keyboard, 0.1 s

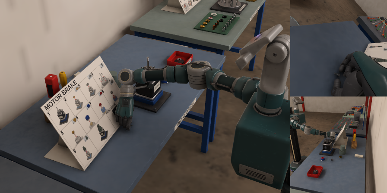R -88 1046 1268, -1 100 0, -11 0 -99, 10, tips 17 29 107, 17 65 108, 6 44 74, -10 40 66, -21 39 60. Base. Camera 1803, -1 57 82, 100 2 0

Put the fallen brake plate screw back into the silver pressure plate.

> s1
